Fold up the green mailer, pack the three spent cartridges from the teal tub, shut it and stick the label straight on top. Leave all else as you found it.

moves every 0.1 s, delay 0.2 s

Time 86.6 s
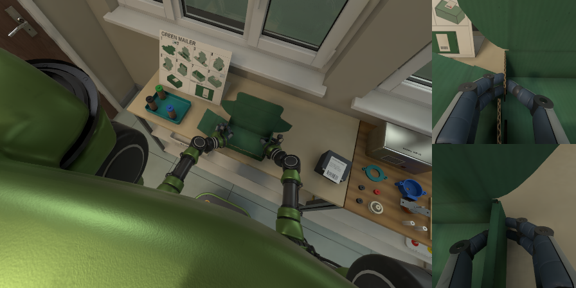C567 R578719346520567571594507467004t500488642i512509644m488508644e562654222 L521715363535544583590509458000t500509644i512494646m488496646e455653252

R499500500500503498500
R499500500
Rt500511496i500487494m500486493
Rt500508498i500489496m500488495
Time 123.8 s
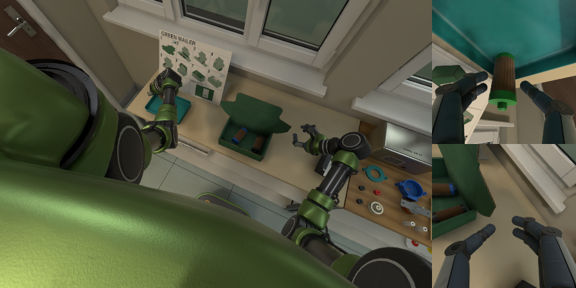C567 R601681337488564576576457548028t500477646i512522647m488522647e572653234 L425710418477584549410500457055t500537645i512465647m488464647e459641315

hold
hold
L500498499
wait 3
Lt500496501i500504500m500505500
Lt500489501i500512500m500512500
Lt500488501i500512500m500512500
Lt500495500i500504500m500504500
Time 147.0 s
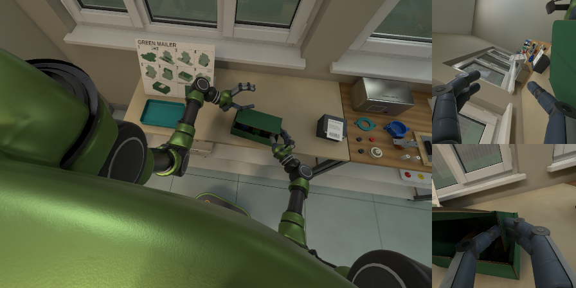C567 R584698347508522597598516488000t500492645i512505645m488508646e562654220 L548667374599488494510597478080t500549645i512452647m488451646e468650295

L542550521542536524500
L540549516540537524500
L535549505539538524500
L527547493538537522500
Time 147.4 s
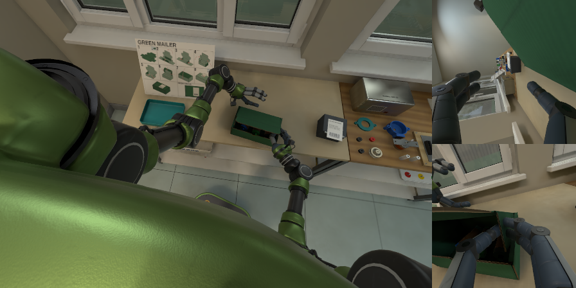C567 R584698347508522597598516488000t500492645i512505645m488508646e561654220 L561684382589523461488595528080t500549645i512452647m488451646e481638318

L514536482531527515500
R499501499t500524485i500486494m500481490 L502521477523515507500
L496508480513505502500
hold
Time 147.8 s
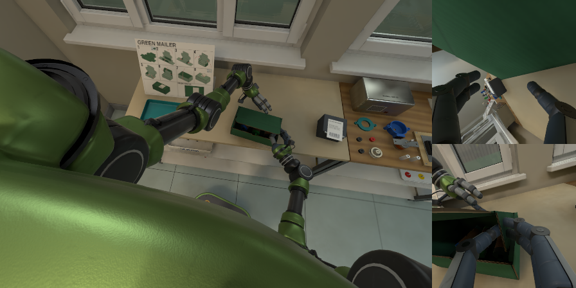C567 R584698347508522597598516488000t500492645i512505644m488508646e561654219 L569699380563558448488573567080t500549645i512452647m488451646e495624327

hold
L499500498
L499500499500500499500
hold
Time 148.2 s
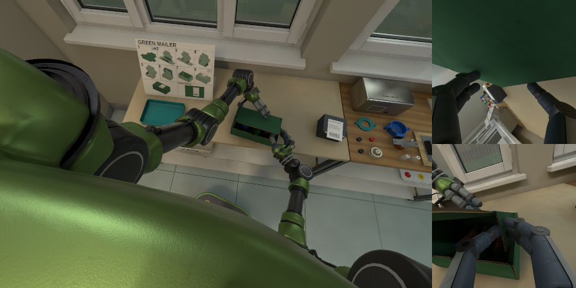C567 R584698347508522597598515488000t500492645i512505645m488508646e561654220 L568700377561563452489567573080t500549645i512452647m488451646e493633319

hold
hold
Rt500524486i500487495
hold
L499500499
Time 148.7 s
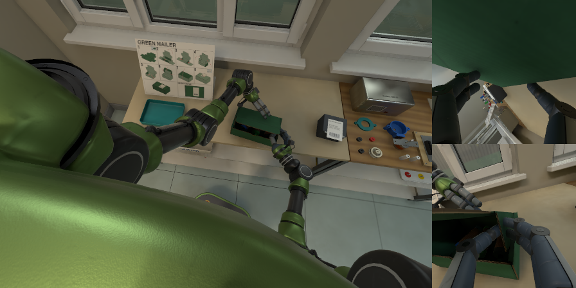C567 R584698347508522597598515488000t500492645i512505645m488508646e561654220 L568701376562562452489568573080t500549645i512452647m488451646e492633318

hold
Li500499500
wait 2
Rt500513494i500493498m500490496
Rt500499500i500499500m500499500
R499500499t500499500i500501500m500501500
Rt500498500i500503500m500503500
Rt500497500i500504500m500504500
Rt500491500i500509501m500508500 Li500501500
Rt500489500i500512501m500511500 Li500501500
Rm500507500
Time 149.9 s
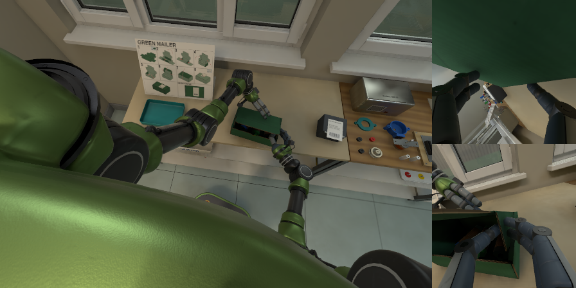C567 R584699347508523597598516488004t500489645i512508645m488512646e561654219 L568701376562562452489568573081t500549645i512451647m488451646e492633318

hold
hold
hold
R500499499
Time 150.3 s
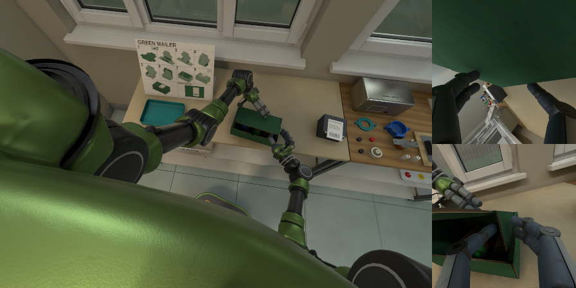C567 R584699347508523597598516488024t500479645i512519646m488520646e561654219 L568701376562562452489568573081t500549645i512452646m488451646e492633318

R499498492
R498495480
R494491468499500497500
R487487459498499491500 Li500502500
R476483458495498479500
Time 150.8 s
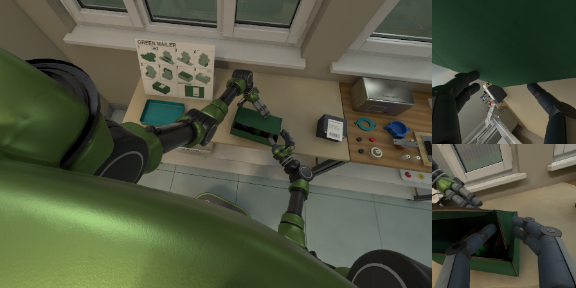C567 R584698345508523597598516488025t500478645i512520646m488520646e560654217 L568701376562562452489568573081t500549645i512451646m488451646e492633318

R464481462492497466500 Li500502501
R458478468491496456500
R458477475492495453500
R464476483494495454500
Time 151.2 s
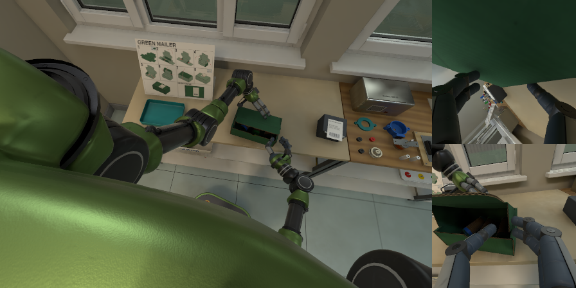C567 R576693331512527596599491490025t500478645i512520646m488520646e552651198 L568701376562562452489568573080t500549645i512452647m488451646e492633318

R469476492495495457500
R474476500496495459500
R477477505497495461500 Li500502500
R478478510497495460500
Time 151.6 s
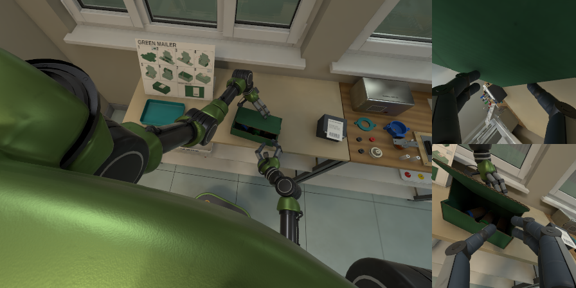C567 R565687326519527594585448497025t500478645i512520646m488520646e557649189 L568701377562562451489568573080t500549645i512452647m488451646e492633319

R477480513497496459500
R476482514496498456500 Li500502499
R474482515496500453500
R479487517496501457500
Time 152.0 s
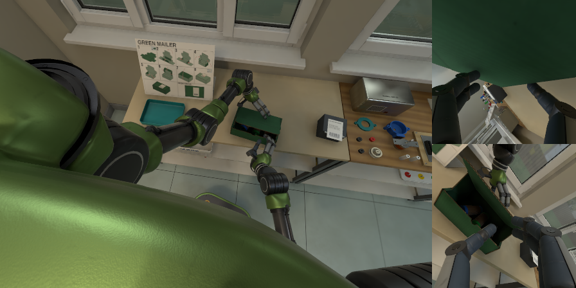C567 R558680329524521595555417504025t500478645i512520646m488520646e566649191 L568701377562562451489568573080t500549645i512452647m488451646e492633319

R487495521498501467500
R497504524499501480500
R503512525
R506513521
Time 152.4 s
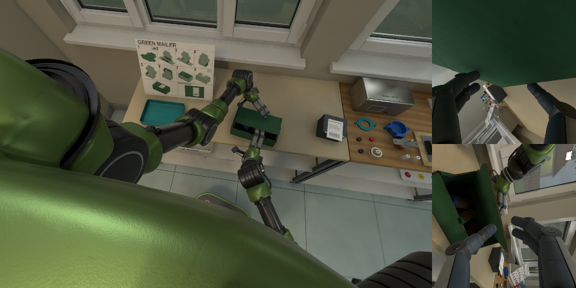C567 R551676334531512594511401508025t500478645i512520646m488520646e569652203 L568701376562562452489568573080t500549645i512452646m488451646e492633318

R505509513
Li500502501
hold
hold
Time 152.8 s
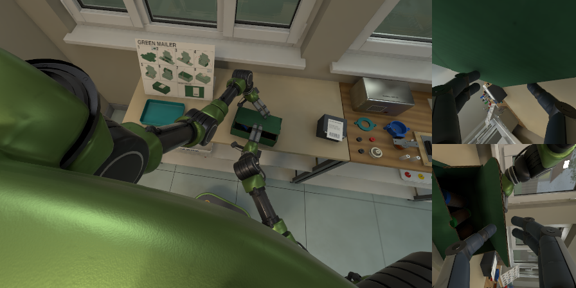C567 R552680341533509594503400509025t500478645i512520646m488520646e565654210 L568701376562562452489568573080t500549645i512452646m488451646e492633318

hold
Li500501500
R500501500t500505500i500496500m500496500 L499500499500500501500
R500502500 L497499499498500501500
R500503501t500505500m500496500 L497499500497500502500
Rt500505500i500496500m500496500 L497498500496500501500
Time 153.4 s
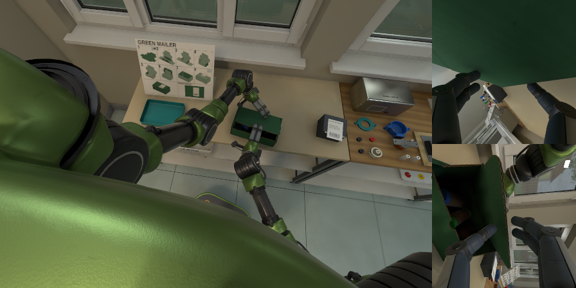C567 R552680342533509594503400509024t500479645i512520646m488520646e565654210 L568701376562562451489568573080t500549645i512452647m488451646e492633318

Rt500505500i500496500m500496500 L499498501496500501500
R499500500t500505500i500496500m500496500 L499498500496500501500i500499500
R500500500t500505500i500496500m500496500 Li500499500
Rt500505500i500501500m500495500
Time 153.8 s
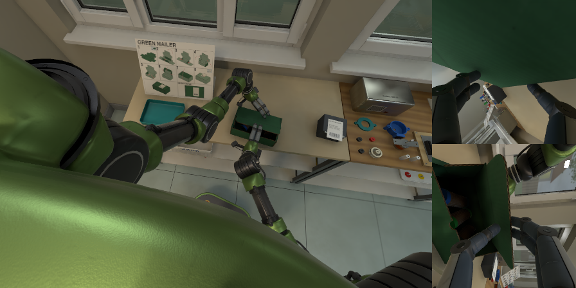C567 R552681342533509594503400509011t500487645i512515646m488515646e565654210 L567700377561561449488571569080t500549645i512453647m488451646e493631321

R500500500t500505500i500501500m500501500
Rt500503500i500499500m500499500
R500502501504500498500t500505497i500494498m500494498
R502505503512500495500t500514492i500486495m500485494
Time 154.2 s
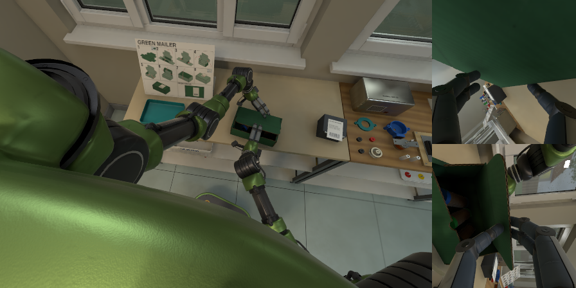C567 R552681343533509594503400509005t500492645i512514646m488513647e565654211 L567700377560560448487572568081t500549645i512452647m488451646e494630322

R502508505520500493500t500522486i500480491m500479490
R502511504525500491500t500521486i500480490m500479489 Lt500499500
R501513504527500491500t500519488i500479490m500478489
R500515503528499491500t500518489
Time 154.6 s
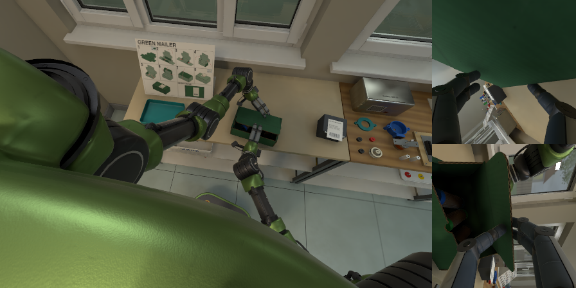C567 R553682344533499594499400499000t500497642i512512646m488511646e565654211 L567700377560560448488572568081t500550645i512452647m488451646e494630322

R500518504527499491500t500517490i500478490 Lt500497501
R500521504526499491500m500476488 Lt500496501
R500522506516499494500 Lt500495501
R501520507501499500500t500515492i500477488 Lt500495500i500502500m500503500
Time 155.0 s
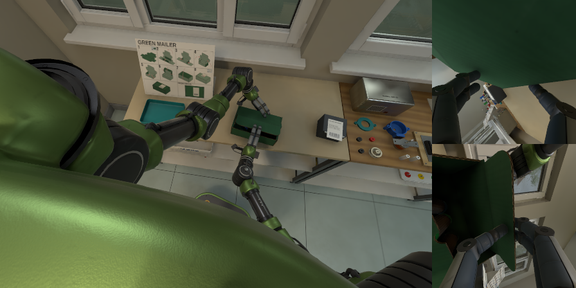C567 R554686345532468589489405470000t500498641i512512646m488512647e564654215 L567700378560560448488572569083t500552645i512452647m488451646e494630323

R502517508486499505500 Lt500491500i500506500m500507500
R503512508477500509500t500513493i500476488 Lt500485500i500510500m500511500
R502507507478499508500 Lt500484500i500511500
R501503506485499506500t500516491i500478489 Lt500488500i500508500m500503500
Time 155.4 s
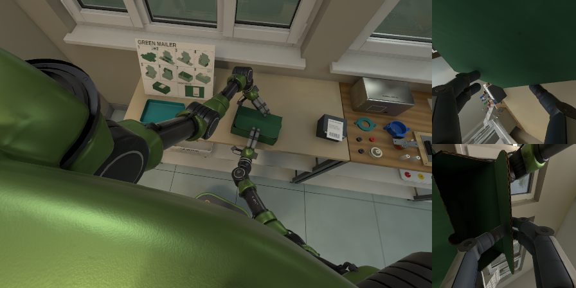C567 R554693346530462588487407465000t500499641i512512646m488512646e562654220 L567700378561560448488571569081t500552645i512453647m488456646e494629323

Lt500492500i500506500m500498500
Rt500519489i500480491m500479490 Lt500494500i500504500m500495500
Lt500495500i500503500m500495500
Lt500496500i500502500m500495500
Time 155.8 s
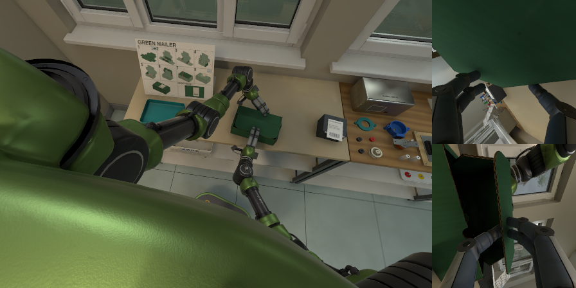C567 R554695347531478592493402479000t500495643i512511645m488511645e562654218 L567700378561560448488572568078t500552645i512453647m488461646e494629323

R500500503t500515492i500485494m500484493 Lt500497500i500501500
R499503502498500501500t500505498i500495498m500494498 Lm500497500
R498507501496500502500t500499500i500501500m500501500
R499509501492500503500t500498500i500502500m500502500 Lt500497500i500500501
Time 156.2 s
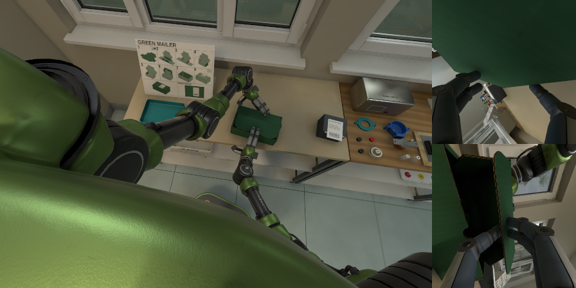C567 R554695347532479592493402480000t500495643i512511645m488511645e562654218 L567699378561560448488572568082t500553645i512453646m488455646e494629323

R500509501489500504500t500497500i500502500m500502500 Lm500499500
R501506501481500506500t500496500i500503500m500503500 L499501496499500501500
R501503501473500509500t500487501i500508500m500508500
R500501502467500511500t500488501i500509500m500508500 Lt500497501i500501500
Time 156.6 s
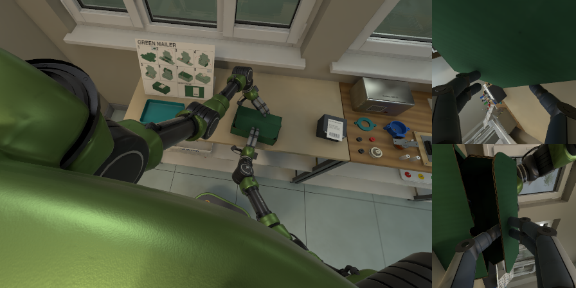C567 R554697347532485594495401486005t500492644i512515646m488515646e562654218 L567700378561560448488572569082t500553645i512453647m488454646e494630322

R499500502464499513500t500491501i500509500m500507500 Lt500496501
R498499504464499513500t500496501i500506501m500505501 Li500501500m500501501
R498499505464499513500t500498501i500504501 Lt500494501i500502500m500502501
R499498507463499513500 Lt500492500i500504499m500504500
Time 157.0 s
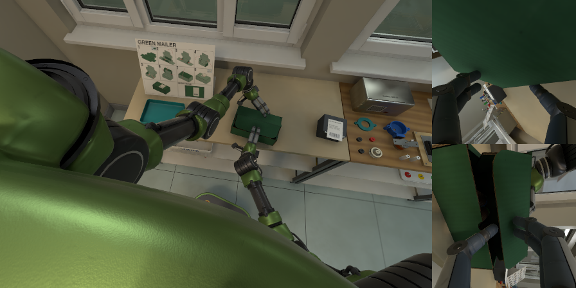C567 R554699347533518593505402517026t500480645i512524646m488524646e562654218 L567700378560560448488572569083t500553645i512453647m488453646e494629323

R500497507465499513500t500499500i500501501m500501501 Lt500490501i500505500m500504500
R500496505474499510500i500499501m500499501 Lt500492500
Lt500494500i500501500m500499500
Ri500499501m500499501 Lt500497500i500499500
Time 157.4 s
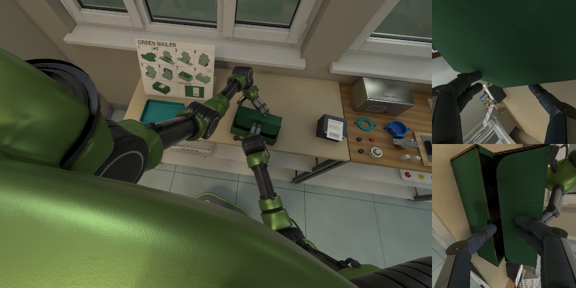C567 R554700348527556579518417553031t500478646i512527646m488526647e560654229 L567700378560560448487572569078t500551645i512456646m488457647e494629322

Lt500498500m500497500
R500500500 Lt500499500i500498500
Ri500501501 Lm500498500
R500500501499500500500m500501500 Lm500498500
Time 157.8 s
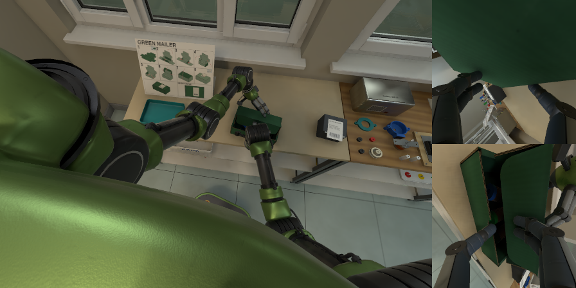C567 R554699348524566571521425563029t500478646i512524647m488523647e559653234 L567700377560560448487572568078t500551645i512456647m488456647e494630322

R500502499 L499502497503500499500t500498501
R499506497 L498503496508500497500i500499500
R499510495m500501500 L497505495513500496500i500499500
R499513494 L497506494514500495500t500498500i500501500
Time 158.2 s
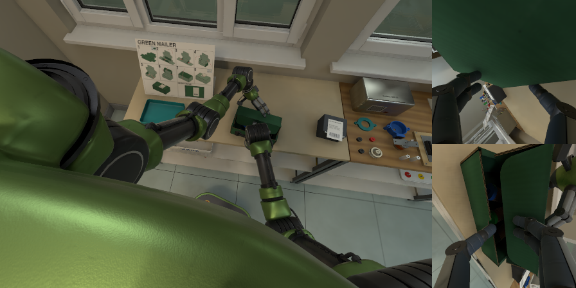C567 R554699349524566571521425563028t500478645i512523647m488523647e559653235 L567700377560561448488571569081t500552645i512454647m488454647e494630322

R498514494 L497507493513500496500t500496500i500503500m500502500
R498514494 L498508493512500496500t500495500i500505500m500503500
R498512495i500504501 L498509494512500496500t500496500
R499508497 L498510494512500496500
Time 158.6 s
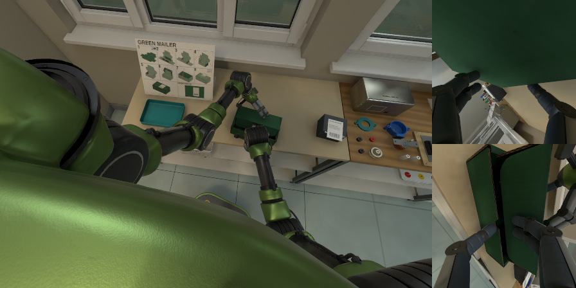C567 R554703347524567570521426563027t500478645i512522647m488522646e559653234 L567701377564564457491562578080t500549646i512452646m488454647e490637314

R498500489i500505501m500503501 L498511493512500496500t500499500i500505501
R497490475i500506501 L498511493513500496500m500499500
R502480459 L498511492515500496500t500501500i500505501
R513471449i500501500m500499500 L498510492517500495500
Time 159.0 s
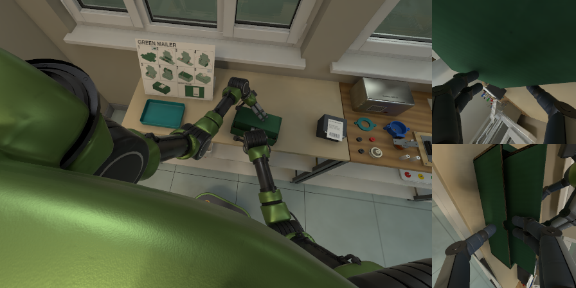C567 R553706345524567570521426563027t500478645i512522647m488522646e559653232 L566703376567566465493552585078t500547646i512450646m488456647e487642308

R519471453i500495499m500497499 L498508493517500495500
R516479469 L498507494515500495500m500499500
Rm500498500 L499505496511500496500i500503500
L499504497t500499500
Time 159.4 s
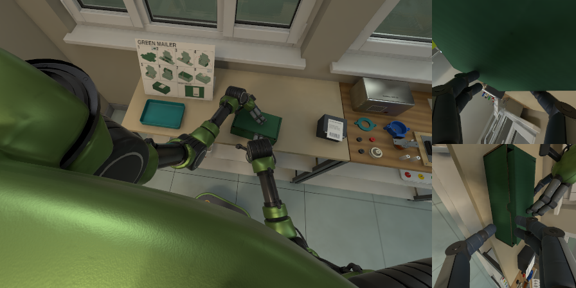C567 R557698330524567571521426563028t500478645i512524647m488522647e562654216 L566706375570567477496536593079t500549645i512452647m488455647e481647298

hold
hold
hold
hold
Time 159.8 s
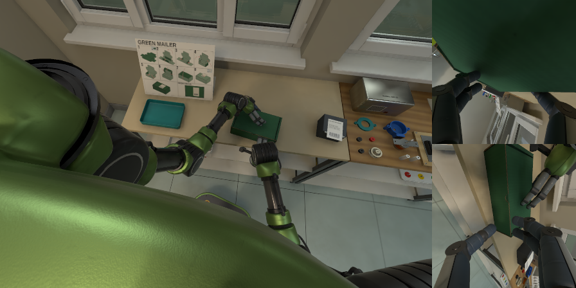C567 R558696328524567570521426563026t500478645i512522647m488521647e562654215 L566707374572567482497530595079t500550645i512452647m488455647e480648296

R526503500505500499500t500502499i500498499m500498499 L494487506
R553507501509499499500t500506498i500496499m500495499 L490472514498499502500
R576510500513499498500t500502500i500499500m500498500 L489460519487495507500
R583510499515498497500t500503499i500498499m500497499 L492458517473489513500i500498500m500497500
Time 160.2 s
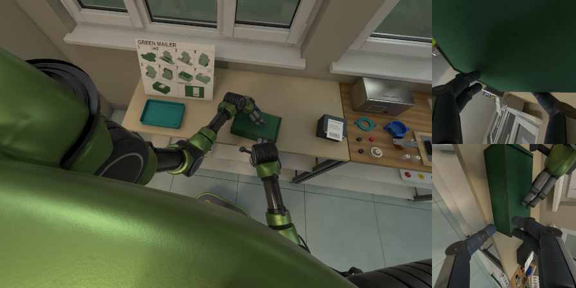C567 R561697329524565572521424562024t500479645i512521646m488520646e562654213 L565706375572567482497530595078t500549645i512453647m488455647e480648296

R585510499516499496500t500497501i500501501m500502501 L495463513463484518500
R586509499516499496500 L497468509458481521500
R586510499516500495500 L497470505457479523500
R586509499516500494500m500501500 L497472503459479523500
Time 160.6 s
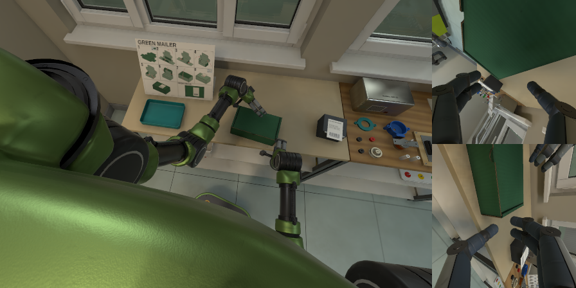C567 R584700330524554580519416551020t500482644i512519646m488518646e560653208 L562695380567569473484549586079t500549645i512453647m488453647e484644305

R586509498516501494500 L498478500470485518500
R586509498516501494500 L498487499
R587509497516501493500
R587509497516501493500
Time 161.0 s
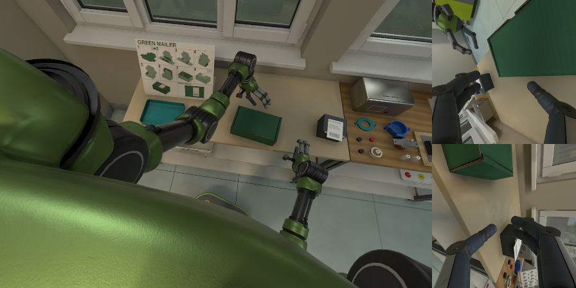C567 R614703330525536590513407534024t500479645i512520647m488520647e557654214 L561686381558568455452573548080t500549645i512452647m488452647e494629323

R587508497516502492500
R582507497515503493500 L500499499500500500500
R560505497510503495500
R534502498505502497500
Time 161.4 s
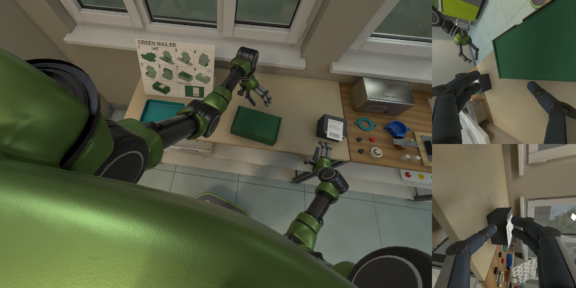C567 R638705330527520594507402519024t500479645i512520647m488520647e564654223 L561685381557568454450574546080t500549645i512452647m488452647e494628324

R512500498
hold
hold
hold
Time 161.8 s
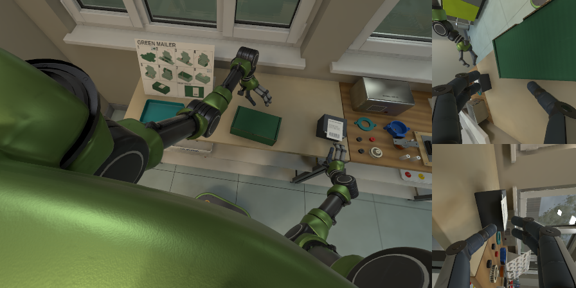C567 R653707329530510595503401510024t500479645i512520647m488520647e572653228 L561685380557568454450574546080t500549645i512452647m488452647e494628323

R503501512500501500500
R507503524
R509503530500501500500
R508503528500501500500
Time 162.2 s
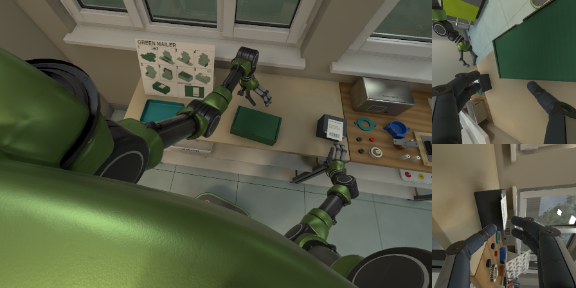C567 R654707329530511595503401510024t500479645i512520647m488520647e573653229 L561685381557568454450574546080t500549645i512452647m488452647e494628324

R507502524
R506502521
R504500515
hold
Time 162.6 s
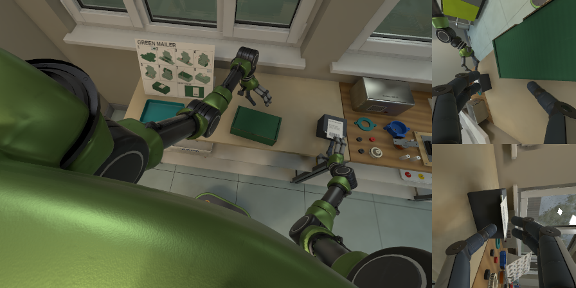C567 R657708338531510594503401510024t500479645i512520647m488520647e579651235 L561685380557568454450574546080t500549645i512452647m488452647e494628323

hold
hold
R499499499
hold
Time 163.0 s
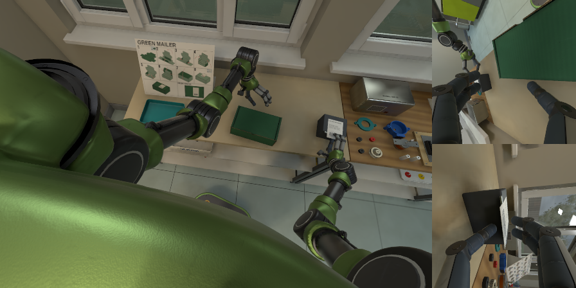C567 R658708343531510594503401510024t500479645i512520647m488520647e582650238 L561685380557568454450574546080t500549645i512452647m488452647e494628323

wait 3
R499499500
hold
hold
Rt500504500i500495500m500495500
R499499499
Rt500504500i500494500m500495500
Rt500504500i500494500m500495500
Rt500504500i500494500m500495500
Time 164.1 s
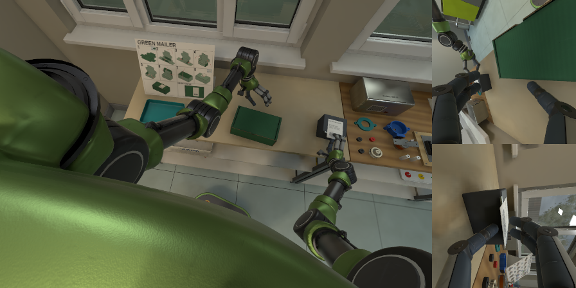C567 R658708343531510594503401510017t500482645i512516647m488516647e582650238 L561685380557568454450574546080t500549645i512452647m488452647e494628323

Rt500504500i500494500m500495500
Rt500504500i500494500m500495500
Rt500504500i500494500m500495500
Rt500505501i500495500m500494500
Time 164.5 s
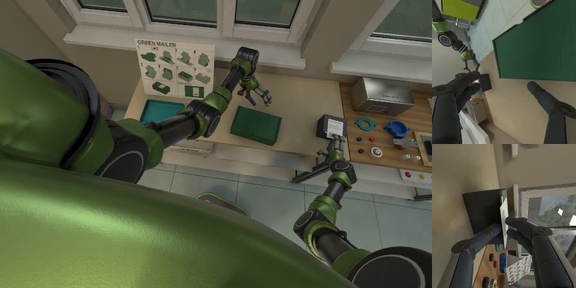C567 R658709343531510594503401510005t500487645i512509647m488510647e582650238 L561685380557568454450574546080t500549645i512452647m488452647e494628323

Rt500505500i500498499
R499493499t500505500i500499499
R499481498t500503498i500495498m500496498
R498470498t500507496i500491497m500493496
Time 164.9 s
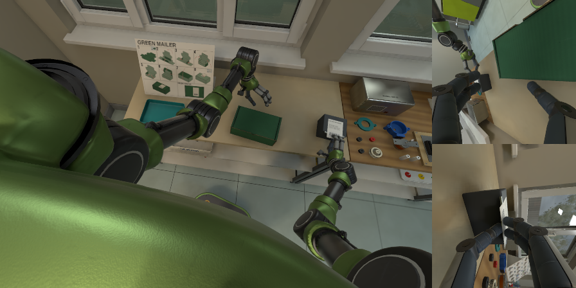C567 R658708343531510594503401510000t500491646i512507647m488506647e582650238 L561685380557568454450574546080t500549645i512452647m488452647e494628323

R498463497t500509494i500489495m500491495
R498461496t500510495i500491496
R498460496m500492497
R485463500499500500500
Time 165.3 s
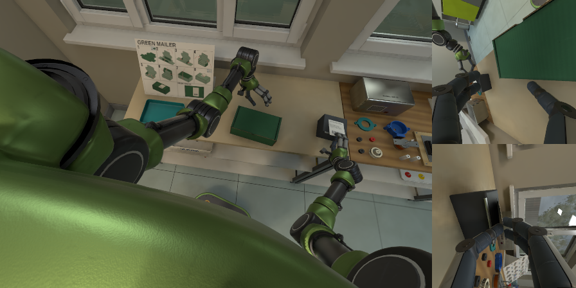C567 R658700342531511594503401510000t500492645i512504646m488505646e579651236 L561685380557568454450574546080t500549645i512452647m488452647e494628323

R462467505497500501500
R437475510496500502500
R422483513495501502500
R416490514495501502500
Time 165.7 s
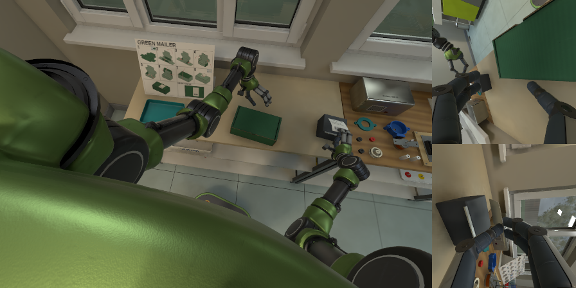C567 R648688343532514594505401513000t500492645i512504646m488505646e571653231 L561685380557568454450574546080t500549645i512452647m488452647e494628323

R414494515494500502500
R415497515494500502500
R415497515495500502500
R415498514495500502500
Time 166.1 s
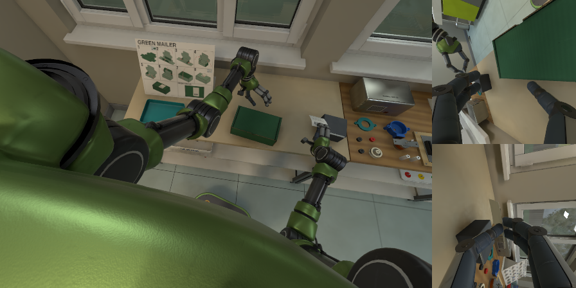C567 R625685347532520593507402519000t500492645i512504646m488505646e565654225 L561685380557568454450574546080t500549645i512452647m488452647e495628323

R414498513495500503500
R414497512495499502500
R414497512495499502500
R414497511495499501500
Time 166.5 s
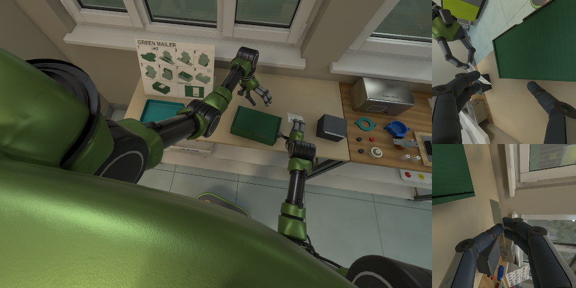C567 R594685353532527591510404525000t500492645i512504646m488505646e562654221 L561685381557568454450574546080t500549645i512452647m488452647e495628323

R414498511494500502500
R429499508
R454499505497499501500
hold
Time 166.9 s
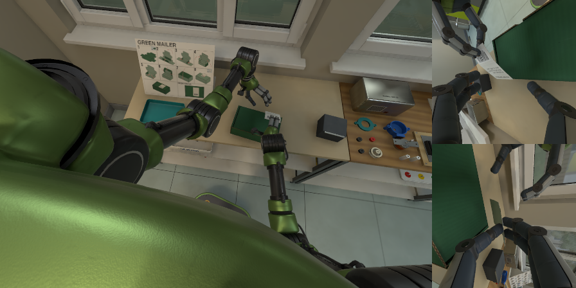C567 R570685356532532589511405530000t500492645i512504646m488505646e561654224 L561685381557568454450574546080t500549645i512452647m488452647e495628323

R494499500
hold
R500500499500500500500
hold
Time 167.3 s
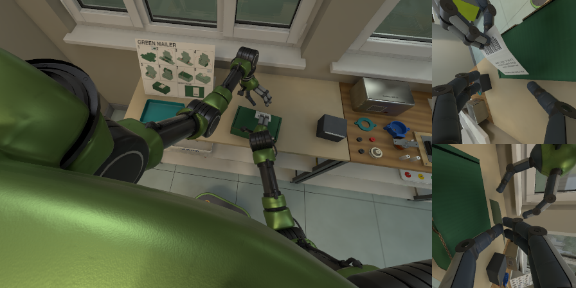C567 R562685357531534589511406532000t500492645i512504646m488505646e560654227 L561685380557568454450574546080t500549645i512452647m488452647e495628323

R500499499
R500501499
R501511500498500501500
R501522501495499502500
